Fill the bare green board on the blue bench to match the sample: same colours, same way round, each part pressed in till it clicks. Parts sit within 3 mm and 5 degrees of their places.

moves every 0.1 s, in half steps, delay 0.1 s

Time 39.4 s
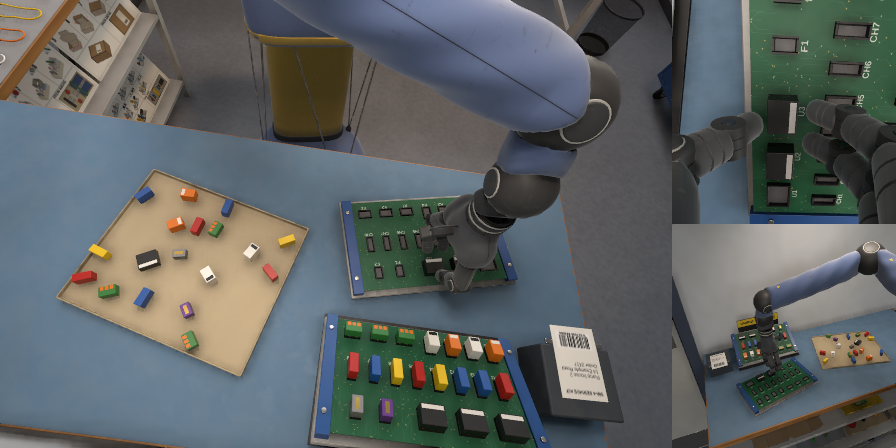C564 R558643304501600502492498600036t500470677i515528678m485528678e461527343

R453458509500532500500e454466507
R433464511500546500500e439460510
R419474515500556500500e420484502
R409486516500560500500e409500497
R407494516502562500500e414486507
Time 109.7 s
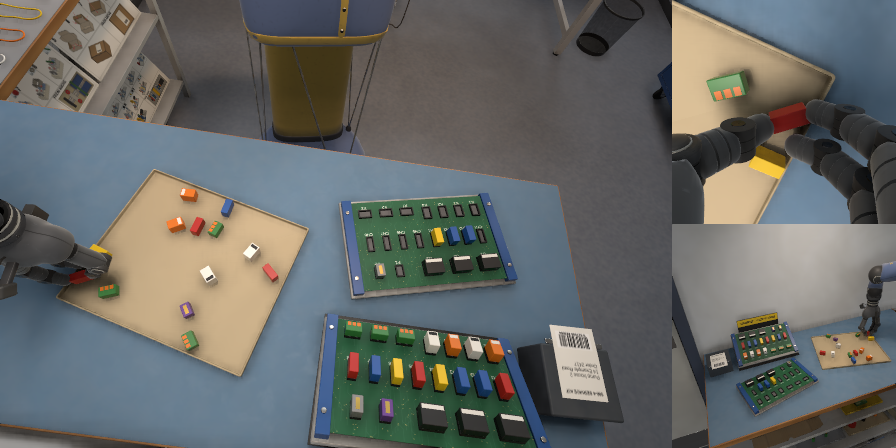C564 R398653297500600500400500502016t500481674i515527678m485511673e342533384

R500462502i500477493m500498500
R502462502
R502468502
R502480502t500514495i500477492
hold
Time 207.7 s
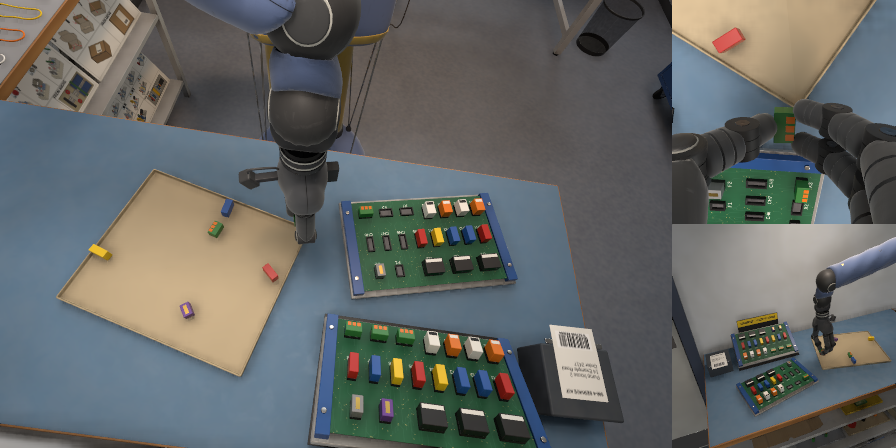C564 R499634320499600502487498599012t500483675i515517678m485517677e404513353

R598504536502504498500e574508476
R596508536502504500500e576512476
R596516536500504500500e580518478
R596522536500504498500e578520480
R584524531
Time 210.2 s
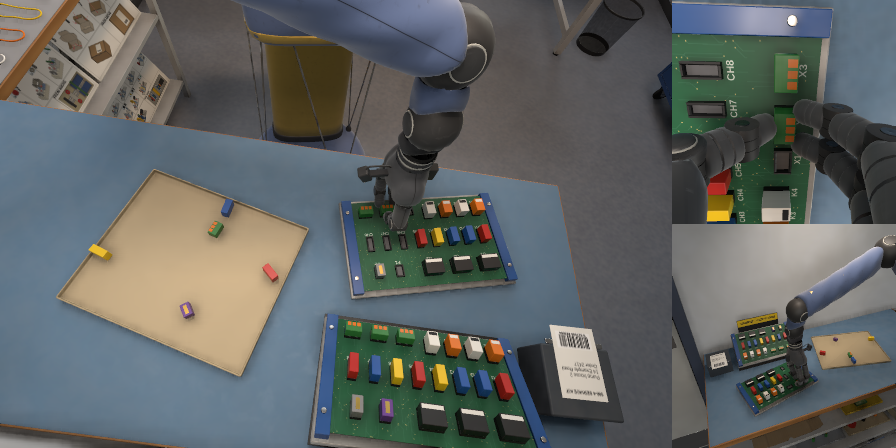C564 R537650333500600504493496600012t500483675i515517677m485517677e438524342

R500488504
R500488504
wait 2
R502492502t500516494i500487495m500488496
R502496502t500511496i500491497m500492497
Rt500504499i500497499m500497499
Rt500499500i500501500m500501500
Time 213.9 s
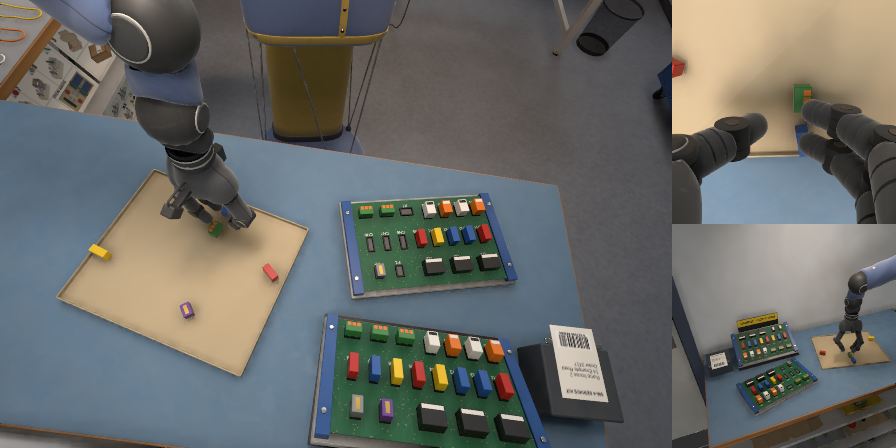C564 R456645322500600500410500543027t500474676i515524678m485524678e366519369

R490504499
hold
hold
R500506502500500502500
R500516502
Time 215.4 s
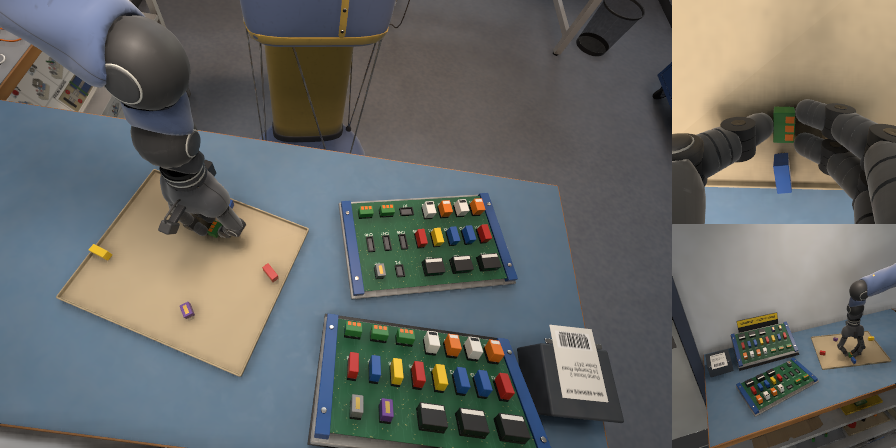C564 R452655322500600500408500539018t500479676i515519677m485520677e364526367

hold
R502496502i500487496m500487496
R502492502
R502480502i500486495
R500468502m500486495
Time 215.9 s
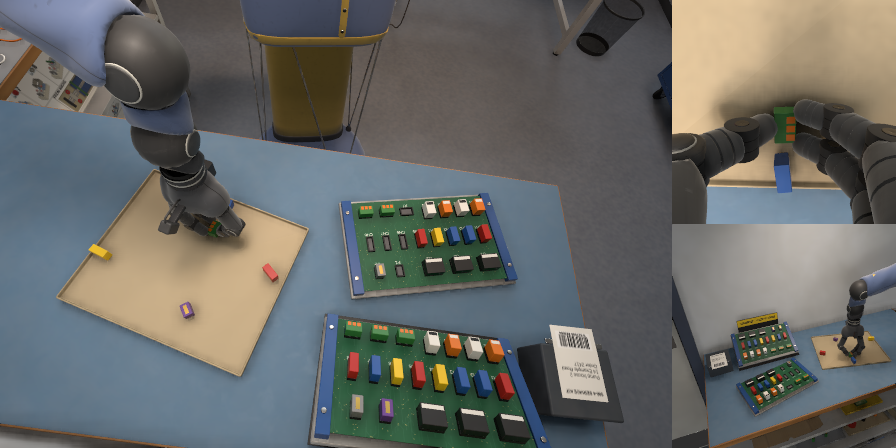C564 R452654321500600500408500539012t500483674i515517677m485518677e364526367

R500462502e497480510
R502464502
R502474502
R502488502
hold
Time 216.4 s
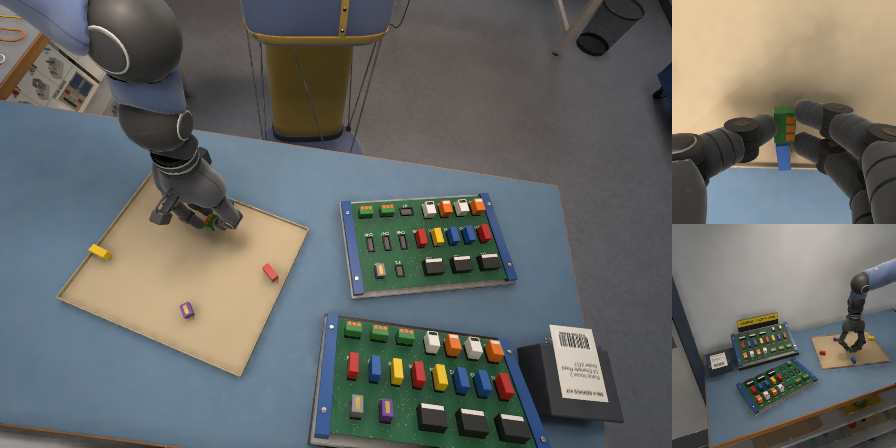C564 R452646322500600500408500539012t500483674i515517677m485518677e363521370

hold
hold
R511490505500502500500
R525480505500506500500
R545470507500514500500
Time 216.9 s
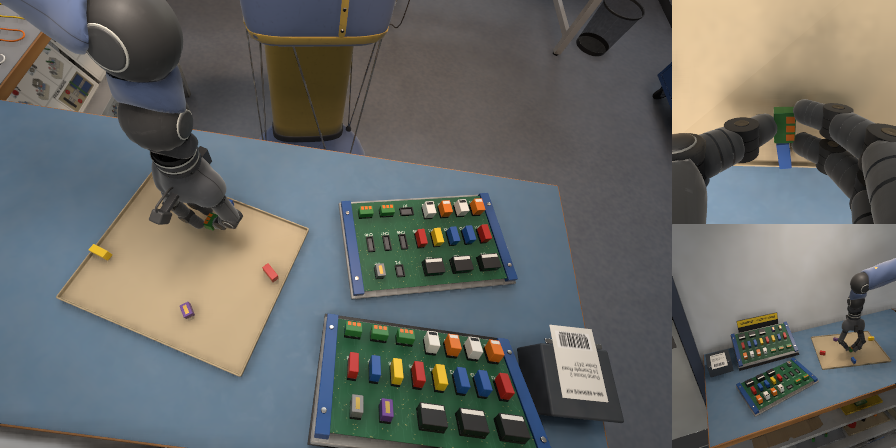C564 R453645322500600500408500540012t500483674i515517677m485518677e365520369

R566464511500522502500
R582462516500526502500e562476473
R596462514500530500500e570474473
R600468516500532500500
R600478516500532500500
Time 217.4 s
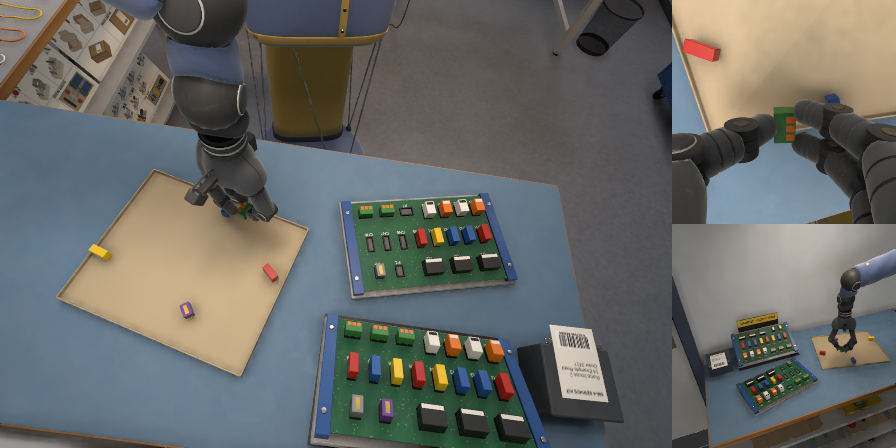C564 R474636324499600500421499561012t500483674i515517677m485518677e382513362

R600490516502532500500
R600496516502532500500e581502465
R600498516500532500500e583500469
R600496516500532500500e581506469
R600498516500532500500e581512471
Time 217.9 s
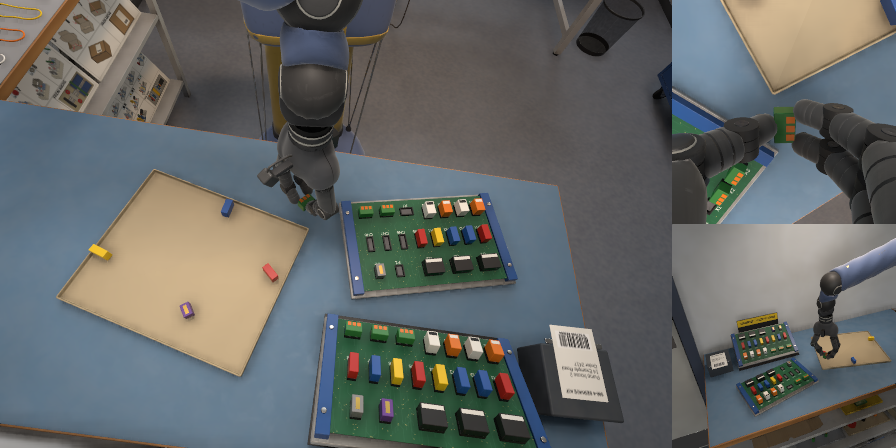C564 R499634327498600501441498581012t500483674i515517677m485518677e402512354

R600500516500532500500e582514473
R600504518500532500500e582518475
R600508516500532498500e582522477
R598516516500532498500e582528477
R594522516500532500500e582532479
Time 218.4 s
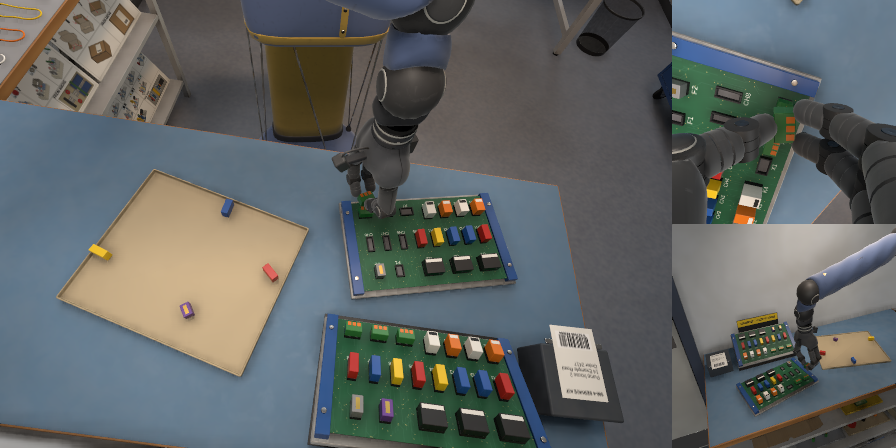C564 R527635331498600503469497595012t500483674i515517677m485518677e427516347

R584526513500528500500e575536482
R570522511500522498500t500515494e559530488
R549516509500516498500
R529512509500510498500
R513506505
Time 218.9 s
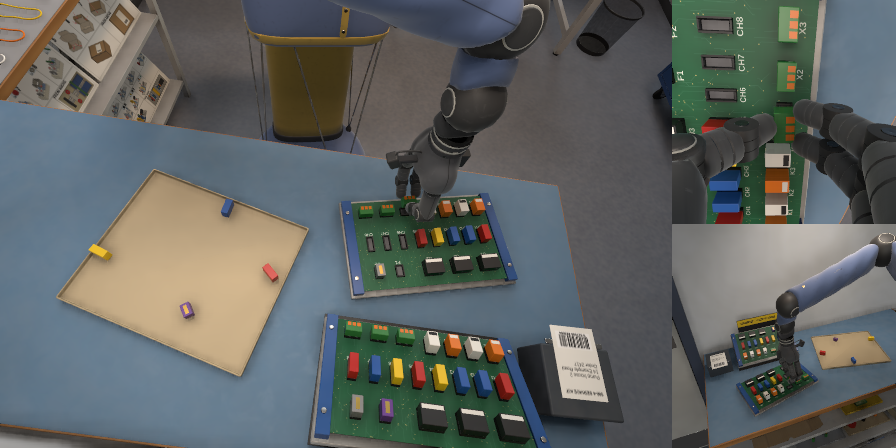C564 R548642334499600504494496600012t500482675i515516677m485518677e447523343

hold
hold
R500506502500500500500
R500518502
R500524502
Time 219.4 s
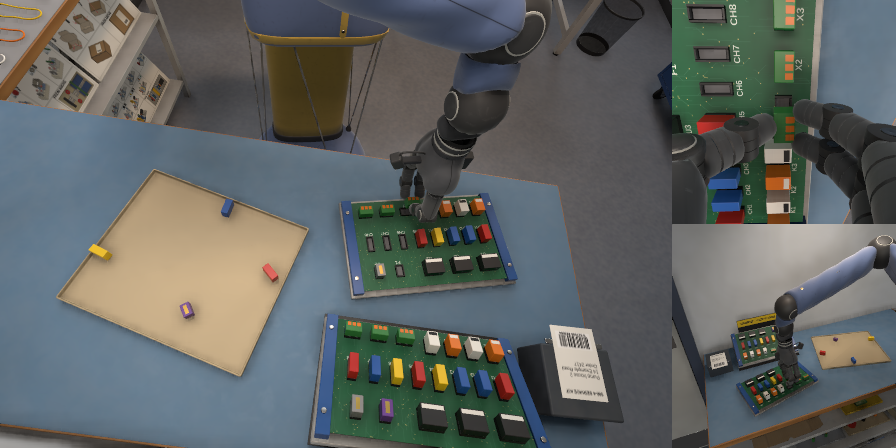C564 R549643334499600504495496600012t500482675i515516677m485518677e447524342

R500524502
R500522504
R502520504
R502518502
R502520502500500500500
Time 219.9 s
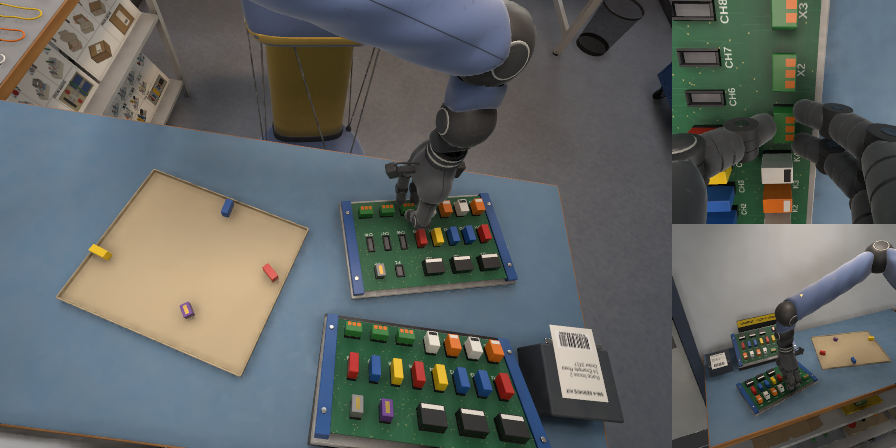C564 R549650334499600504495496600012t500482675i515516676m485518677e447529340

R502520502
R500516502t500516493i500488496m500488496
R500502502
R500488502
R500486502
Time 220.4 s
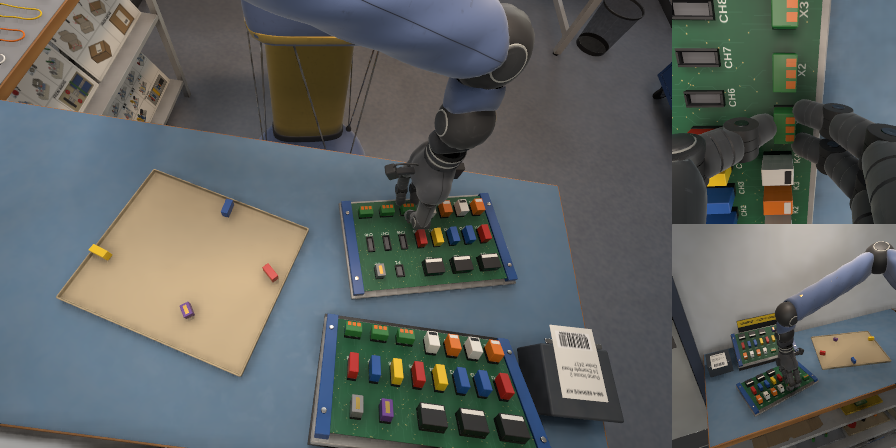C564 R549650334500600504495496600012t500483675i515516676m485518676e447529340

hold
Rt500517493i500486495m500486495
hold
R502490502
R502492502t500514494i500489496m500489496
R500496502t500510496i500492497m500492497
Rt500503499i500497499m500497499
Rt500499500i500501500m500501500
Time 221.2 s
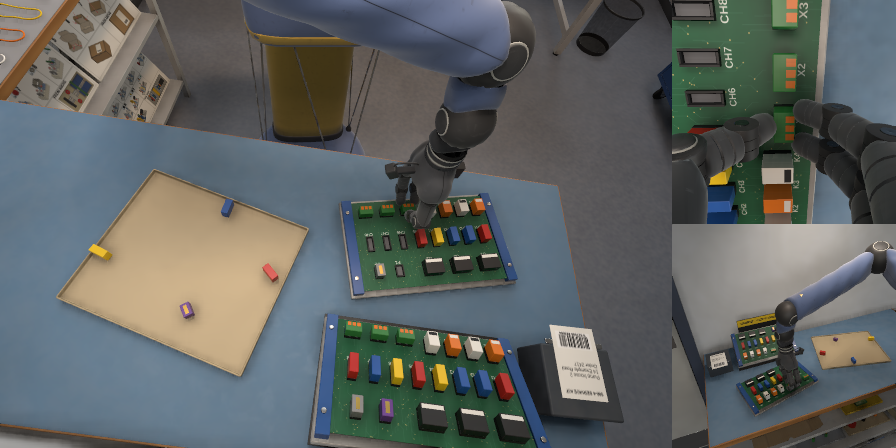C564 R549650334500600504495496600014t500481676i515517678m485518677e447529340

Rt500498500i500502500m500502500
hold
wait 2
R502500504
hold
Rm500499500
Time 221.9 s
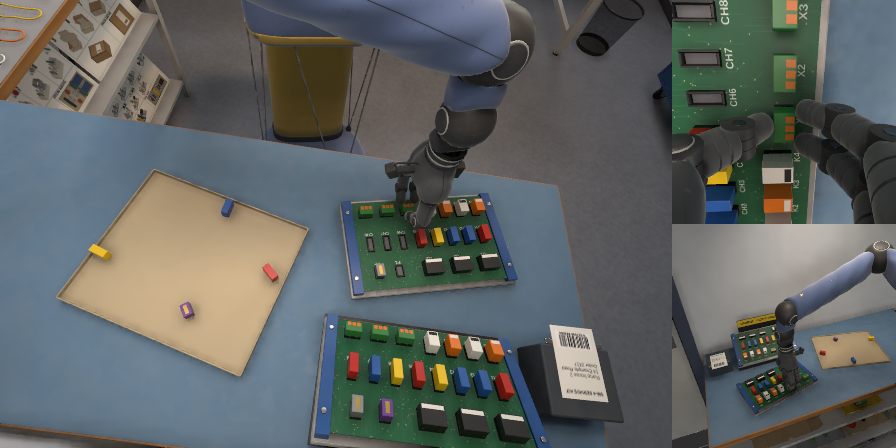C564 R549650334499600504495496600018t500480676i515519678m485520677e447529341

hold
R502496502
R502490502
R502484502e500488504
R500474502
R500464502t500496500i500505500m500504500
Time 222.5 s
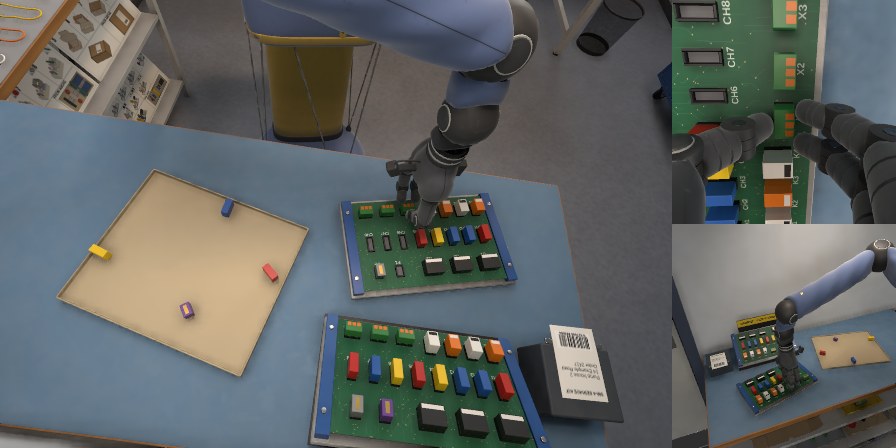C564 R549646334499600504495496600017t500479676i515519678m485520677e447526342

R492460499t500495500i500506500m500505500
R481458492t500495501m500505501e479474510
R462458480500498500500t500497501i500503501e470448521
R443462472t500498501e456444525
R428468465498498500500i500501500m500501500e439468516
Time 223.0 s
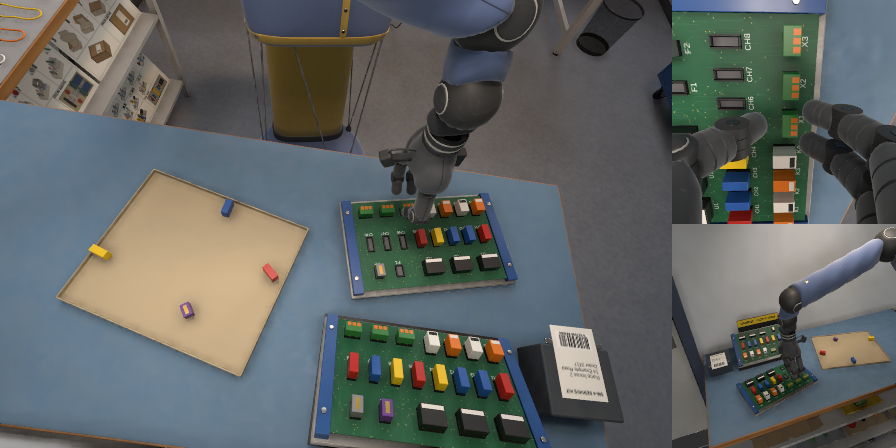C564 R540636330500600504494496600029t500474677i515525678m485525678e439514346

R415480457498498500500t500499500e427488510
R408490451500496500500e424496508
R411496453e428502507
R411498455498498502500e431504509
R411496455498496502500e433502511
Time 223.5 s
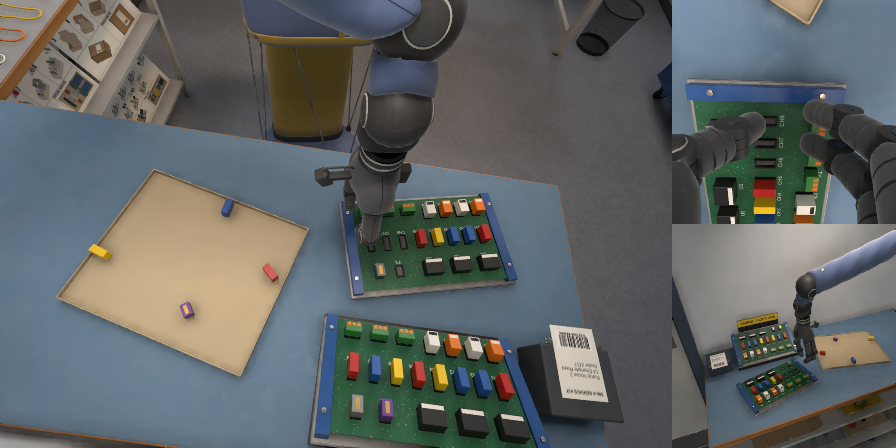C564 R515634317500600503491497600030t500473677i515525678m485525678e418512350

R409496455e435502513
R409496453498498500500e437504515
R411498453496498500500e439506514
R411498455496496502500e443506514
R411502455e447508514
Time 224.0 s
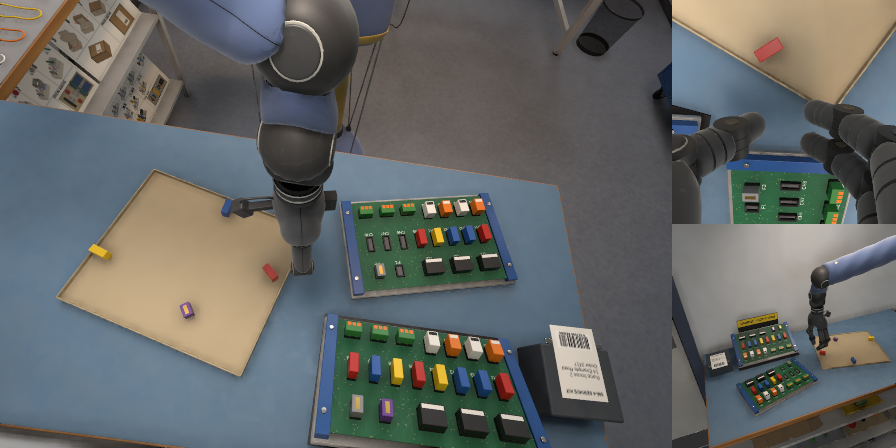C564 R489634304500600502488498599030t500473677i515525678m485525678e399513354

R409510453498498500500e443526508
R411518453498496500500e442536506
R409526455e452532505
R409530455498498502500e458528506
R413530455e460526506
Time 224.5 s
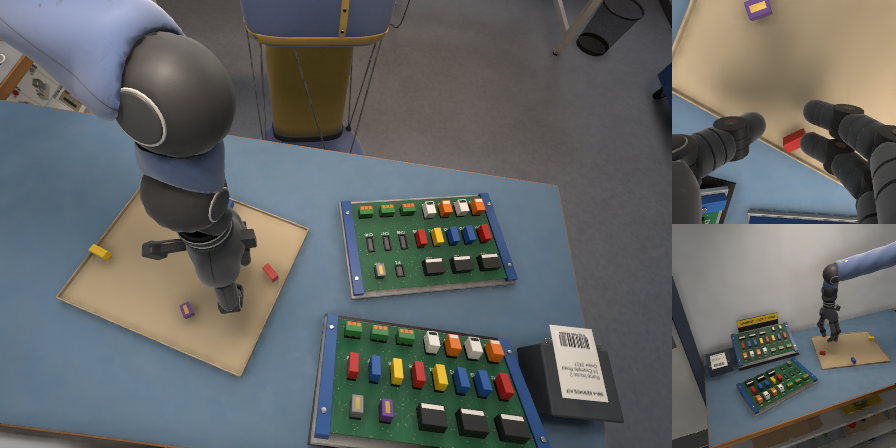C564 R465639292500600501486499599030t500473677i515525678m485525678e387518357

R424530462496498500500e468526503
R436526468
R458520480498498502500
R477512490
R492504497
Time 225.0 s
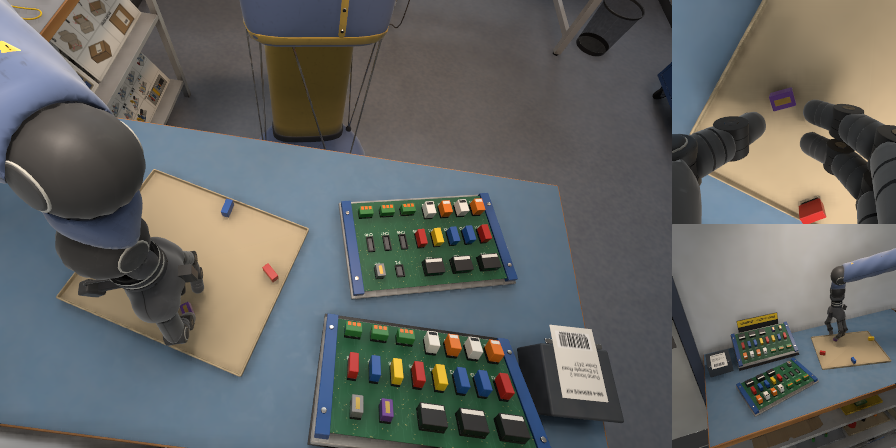C564 R448647282500600500484500599030t500473677i515525678m485525678e378524359

R498498500
hold
hold
R502506504
R502516504500502500500
R502524502
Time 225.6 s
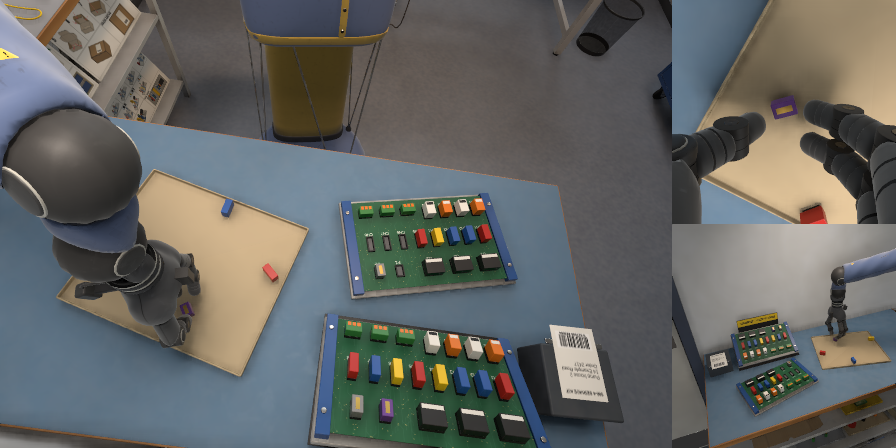C564 R447648282500600500484500599030t500473677i515525678m485525678e378525358

R502526502t500503500i500498500m500498500
R502520504t500504499m500497499
R502512504t500502500m500498500
R502504502t500503499i500498499m500497499
Rt500499500i500501500m500501500
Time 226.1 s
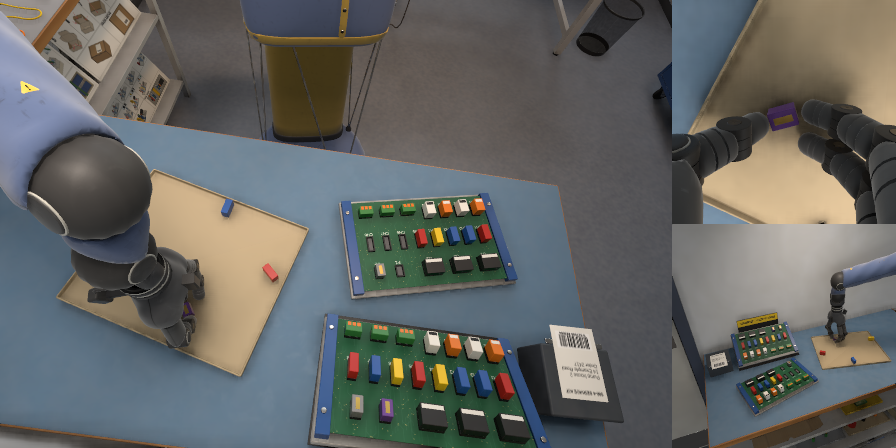C564 R447655282500600500485500599025t500476676i515524678m485523678e378528357

Rt500499500i500500501m500500501
Rt500504501i500493501m500493501
Rt500507500i500493500m500494500
Rt500506499i500496499m500496499
Rt500512495i500492496m500492496
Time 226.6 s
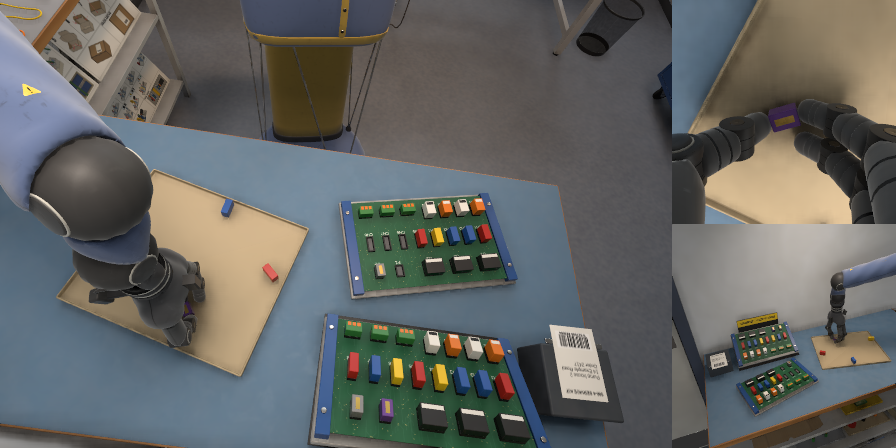C564 R447655282500600500485500599018t500479677i515520679m485519678e378529357

Rt500518492i500485494m500488495
Rt500517492i500483493m500488495
R502494504i500481493m500492497
R502490504t500514495i500479493
R502480502
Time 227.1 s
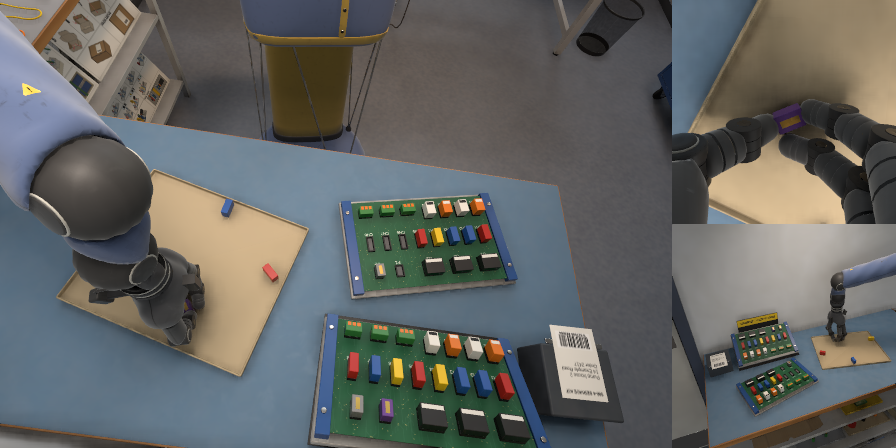C564 R447655282500600500485500599007t500485674i515522678m485506673e378529357

R500468502i500478492m500499500
R500462502e503482506
R502464504
R502472502
hold
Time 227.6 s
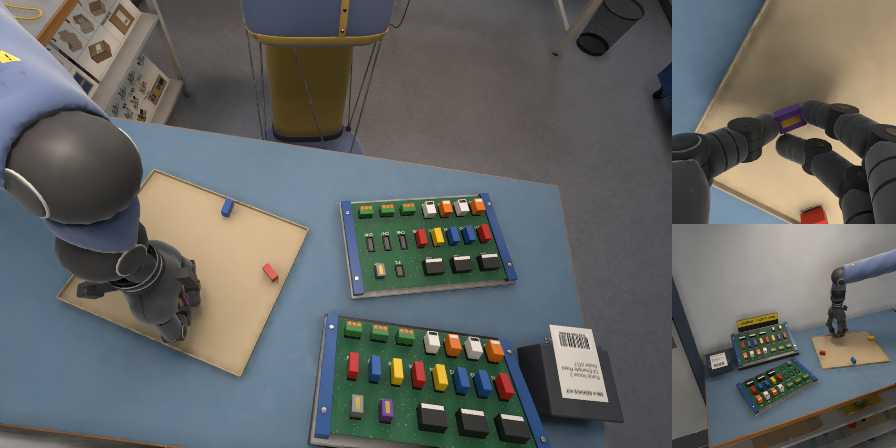C564 R447648282500600500485500599006t500485675i515522679m485504672e378524359

hold
hold
hold
R513490505500502500500
R525480507t500512496m500500501
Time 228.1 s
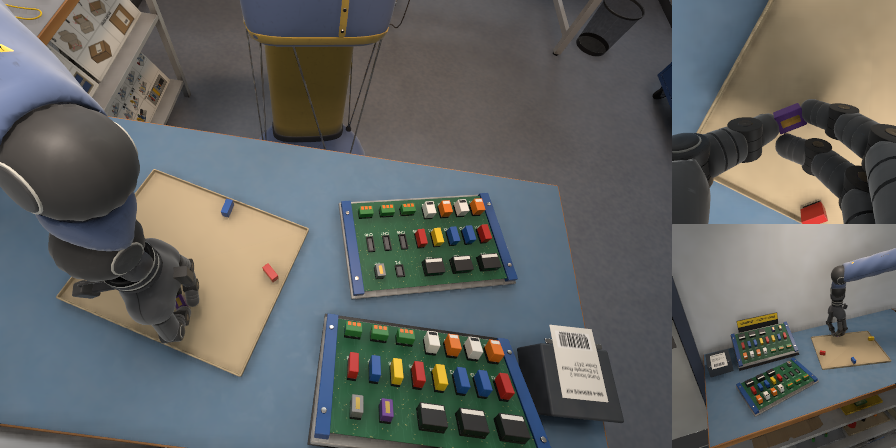C564 R447646282500600500485500599006t500485675i515522679m485504672e378523359

R545470511500506502500
R564462513502510502500t500512495
R582456518502510502500t500512495e556482482
R594454518502512502500t500511495i500481493m500501500e566478481
R601454520504514502500t500510496i500482494e570484479
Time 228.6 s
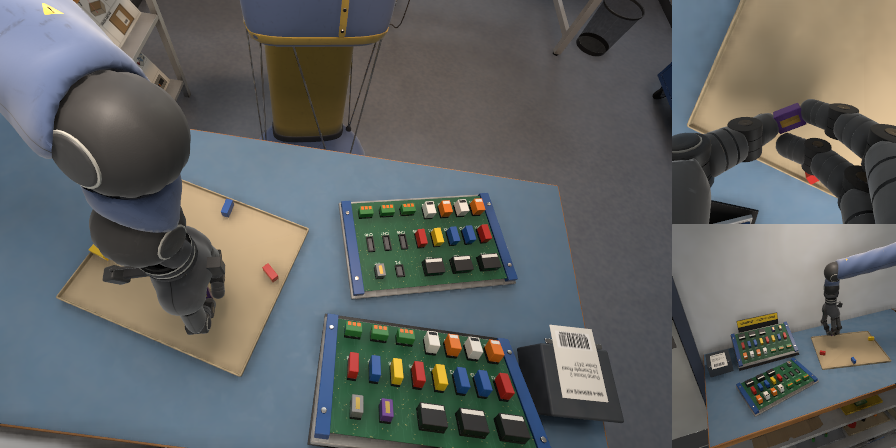C564 R463637285499600501492499600006t500485676i515522679m485504673e390518355

R599460520504514502500t500509496i500481493m500502501e572488478
R601470520504512502500i500480493e570492481
R599478520502512502500e576494480
R601488522502514500500i500481493e587480487
R599496520504514500500e587484489
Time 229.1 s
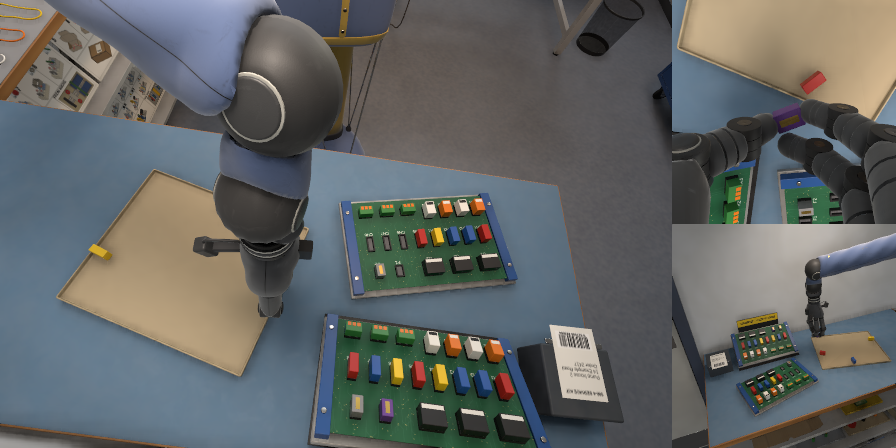C564 R488629290497600504504496600007t500484676i515522679m485506674e407515351

R601502520504514500500e583506481
R599510520502514500500
R599518520502512500500
R599526522504512500500
R601532522504514500500
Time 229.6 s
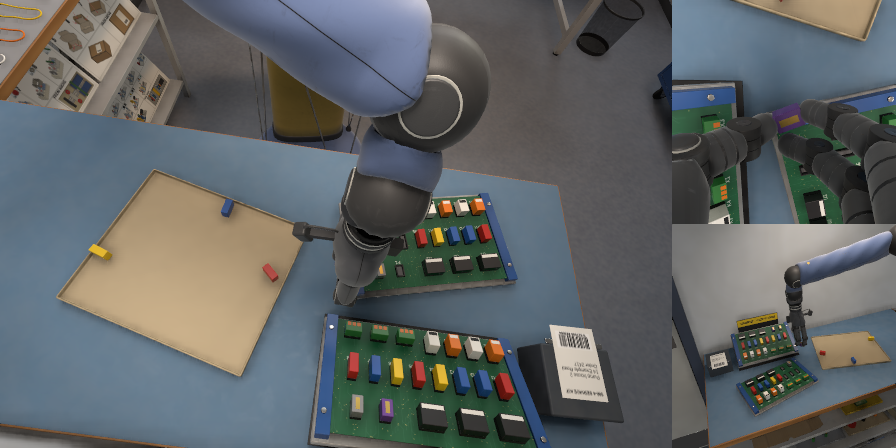C564 R519632295498600508519492598008t500484676i515521679m485506674e435517345

R597534520502512500500e583536483
R584532517502510500500
R570528517502510500500
R547520511500508500500
R529512507
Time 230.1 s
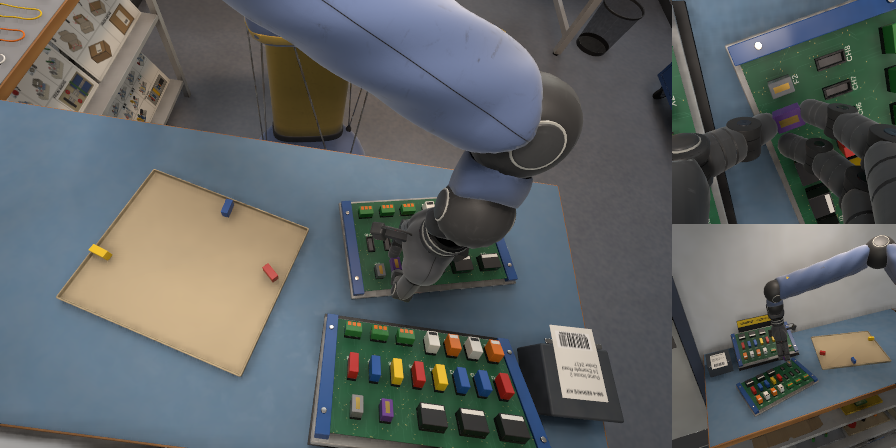C564 R540641299498599512529490595008t500484676i515521679m485506674e451524343

R513504505
R504498504
hold
hold
R502510504
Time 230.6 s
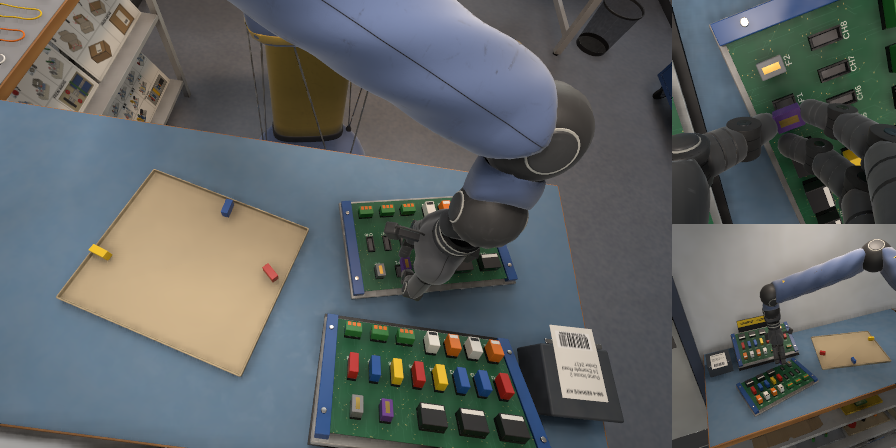C564 R544643300498599511530490595008t500484676i515521679m485506674e454526342

R501520506
R500524504
R500524502
R502524502
R502520502
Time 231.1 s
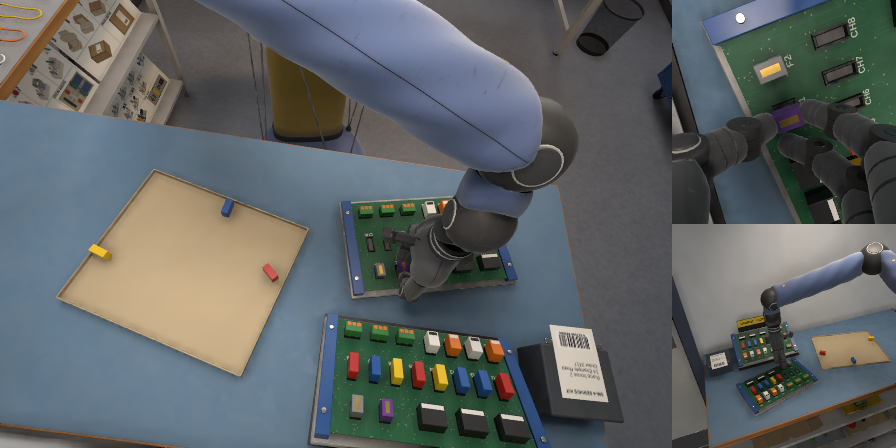C564 R544648300498599511530490595008t500484676i515521679m485506674e454529341

R500518504
R500520504
R500520502502498500500i500480493
R500516502t500514494i500483495m500499499
R500500504500500500500t500515494i500481494m500497499e500500500
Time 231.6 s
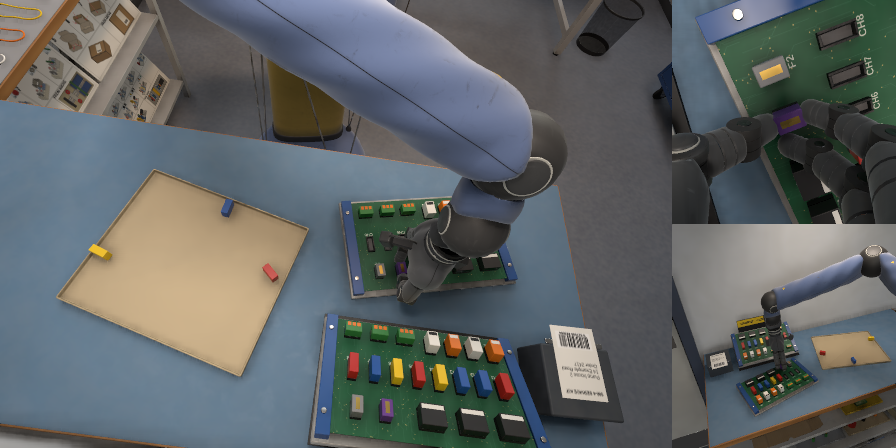C564 R544651300498599512530489595007t500485675i515522678m485506674e454532340

R500486504t500516494i500480494e498490504
R500486504t500516493i500479493m500497499
Rt500516493m500499499
Rt500515494i500480493
Rt500514494i500481493m500502500
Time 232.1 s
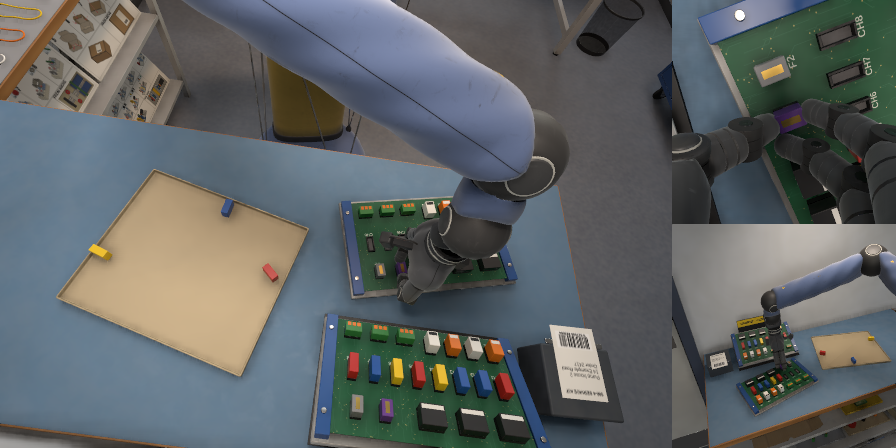C564 R544650300498599512530489595005t500485675i515523679m485503673e454530341

R502490504t500510496i500486496m500502501
R502494502t500504498i500495498m500500501
R502496502t500500499i500501500m500499500
R503496508t500498500i500502500m500501500
R503496512t500497500i500503500m500503500
Rt500497500i500505500m500505500
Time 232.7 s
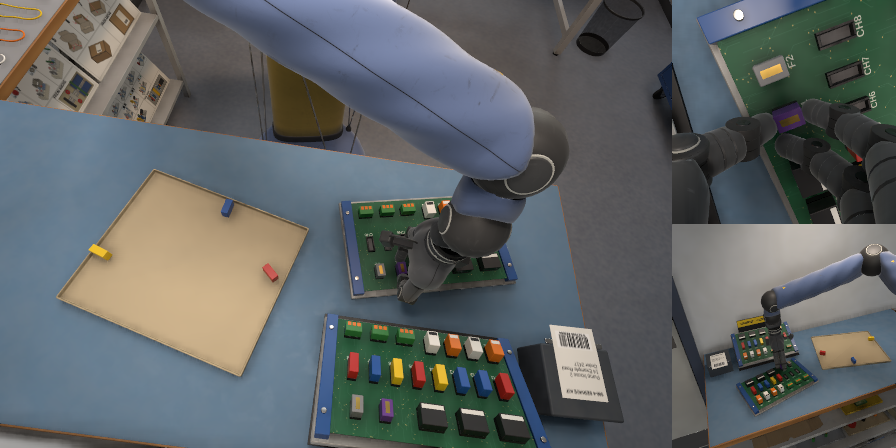C564 R544650300498599512530489595009t500482676i515524680m485503673e454530341

Rt500496499i500502499m500512502
Rt500496500i500498499m500514504
Rt500496500m500513504
Rt500498500i500497499m500508503
R502492502m500505501
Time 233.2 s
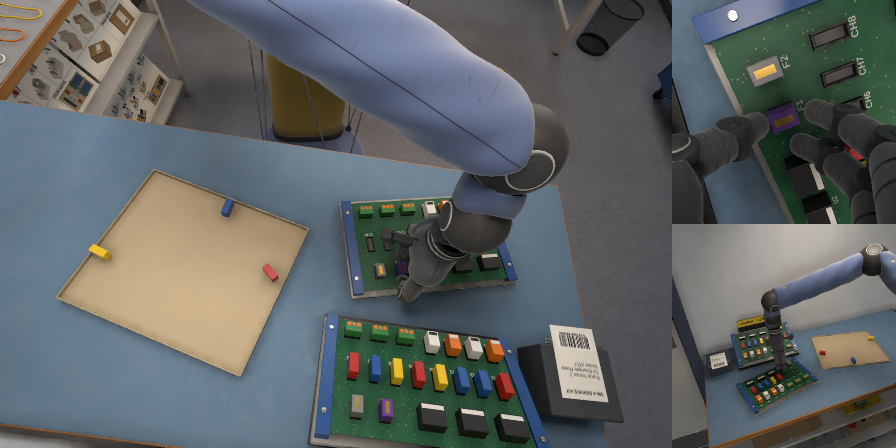C564 R544650301498599512530489595025t500475676i515525679m485519677e453530341

R502484502t500501500
R502474504
R500468504t500496500i500505500m500506500
R492462503500498500500t500493500i500506500m500507500
R482460502500494500500
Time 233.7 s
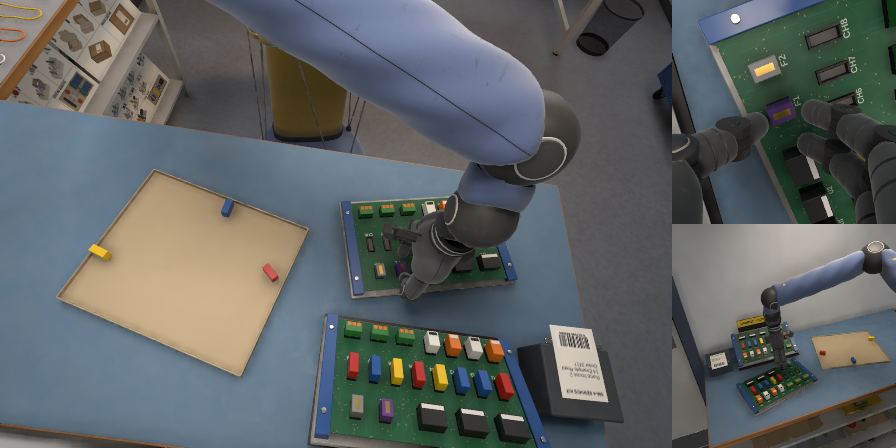C564 R544645301498599512530489595027t500475676i515524678m485524678e453527342

R464460504498490500500i500503500
R446464506498486500500
R426470506498482500500e443466512
R414476505498478500500
R408484508498478500500
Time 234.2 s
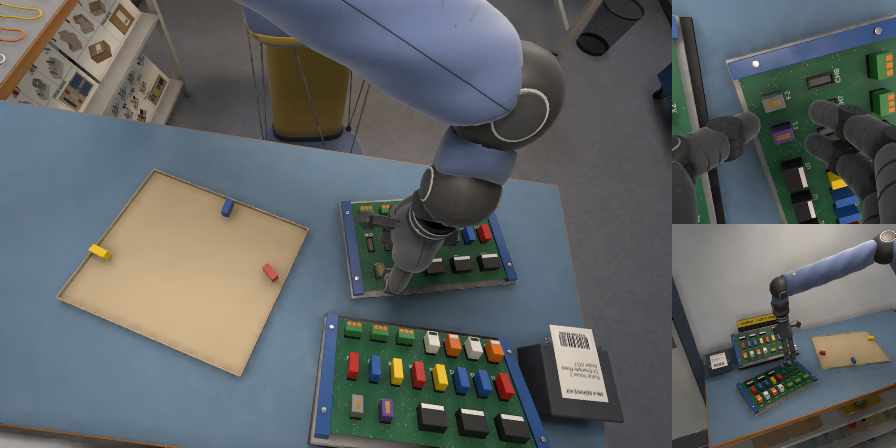C564 R531636302497599510519491598039t500468676i515530678m485530678e441518345

R404492508500478500500
R402496508500478500500
R402496506498478500500e424482520
R400496506498478500500
R402496508498478500500
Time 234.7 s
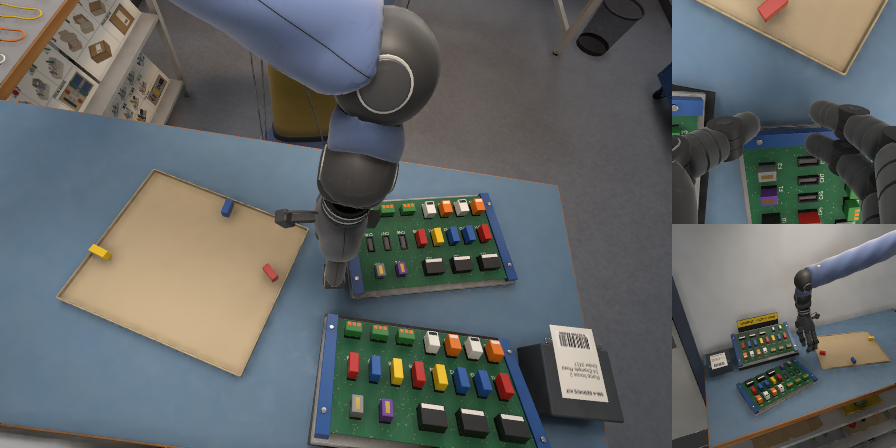C564 R504634303497600507497493600039t500468676i515530678m485530678e417512350

R400498508498476500500
R400498506500476500500
R402496506500478500500e427492532
R402496508498478500500
R402496508498478500500
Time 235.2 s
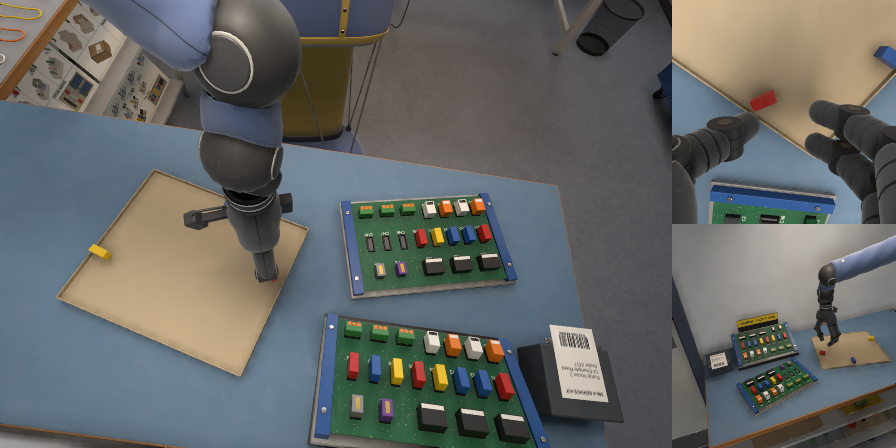C564 R476634305497600505474495597039t500468676i515530678m485530678e393510359

R400498508498478500500
R400496506498478500500e428500540
R400496506500478500500e432500541
R402498506500478500500e428512542
R402504508498478500500e415542537
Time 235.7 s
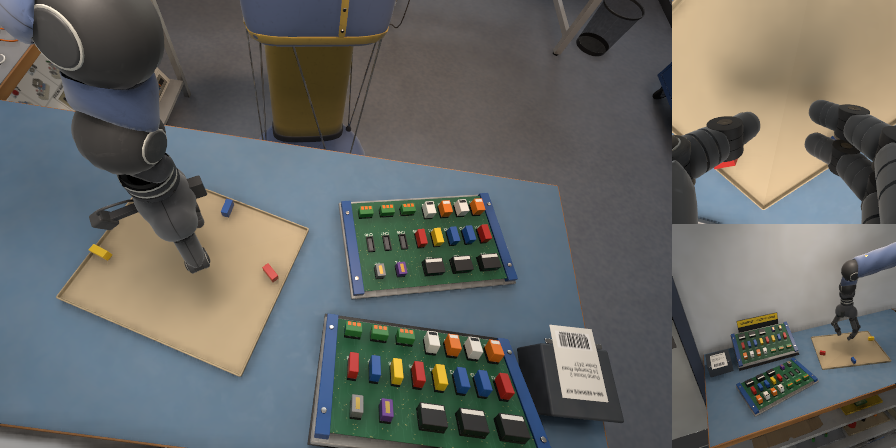C564 R445634307498600502452497588039t500468676i515530678m485530678e367510373

R402508508498478500500e415548537
R400514506500478500500e426536540
R404522506498478500500e436530541
R410528507498478500500e444532538
R420532506500480500500e447542532
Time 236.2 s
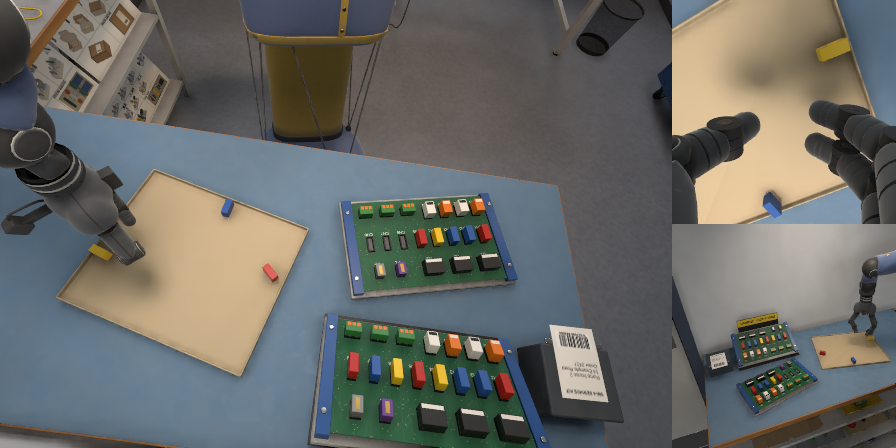C564 R420638308499600500436499576039t500468676i515530678m485530678e349518383

R434530505500484500500e450556523
R454524505500490500500e461548516
R474514503498494500500
R490504503
hold
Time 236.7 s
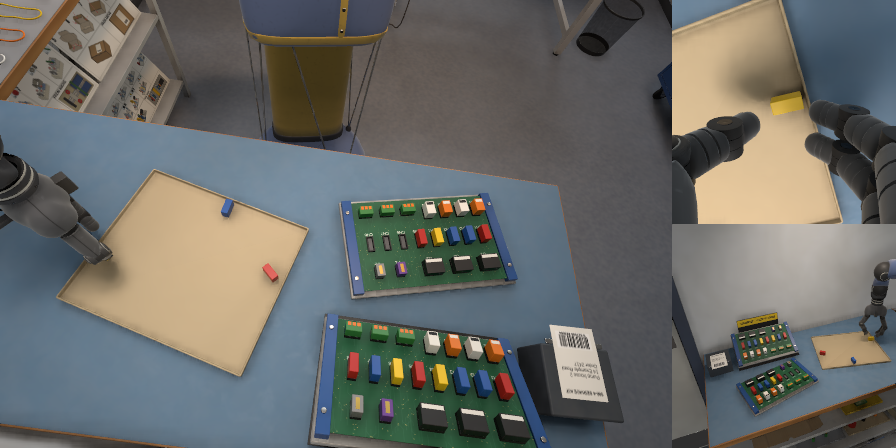C564 R403646309501600500426501567039t500468676i515530678m485530678e338529390

R502496502500500502500
hold
R500500502
R500506502
R502514502
